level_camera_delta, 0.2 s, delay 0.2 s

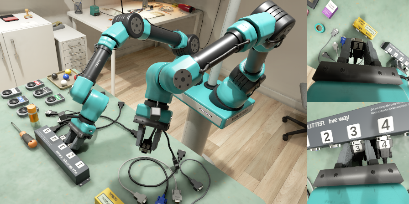R -250 724 676, -44 75 -48, -72 2 69, 33. L 30 494 481, -16 82 -54, -96 0 29, 33. Camera 765, 6 59 81, 100 -10 0

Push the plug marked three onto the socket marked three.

R501500500500500500514 L500500500500500500467
